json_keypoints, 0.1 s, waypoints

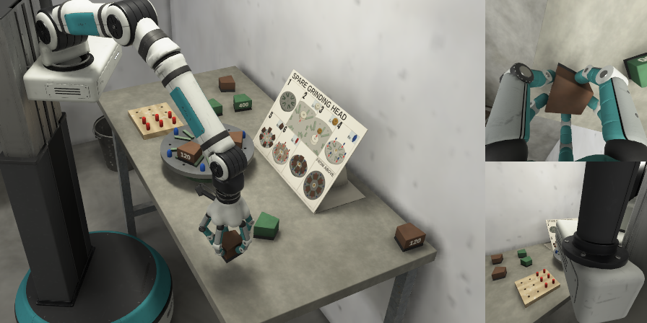R 563 -431 98, 1 0 -100, 100 -5 0, 58, tips 0 -37 146, 33 -11 145, 23 31 147, -21 28 145, -34 -13 146. Base. Camera 629 -1442 1082, -3 81 -58, 100 5 2
{"arm": {"points": [562.0, -430.8, 218.4, 523.8, -428.8, 98.2, 601.5, -432.5, 98.6], "thumb": [0.0, -36.8, 145.7], "index": [32.8, -10.6, 145.4], "middle": [22.5, 31.3, 146.5], "ring": [-20.9, 28.5, 145.2], "little": [-33.9, -12.6, 145.5]}, "base": [0.0, 0.0, 0.000]}

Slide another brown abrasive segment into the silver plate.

{"arm": {"points": [559.9, -379.7, 237.3, 529.4, -385.3, 117.2, 591.4, -373.5, 117.5], "thumb": [0.0, -24.5, 140.8], "index": [17.7, -6.0, 139.1], "middle": [10.1, 13.8, 138.0], "ring": [-11.9, 16.5, 139.3], "little": [-18.5, -5.3, 139.2]}, "base": [0.2, 0.5, 0.000]}
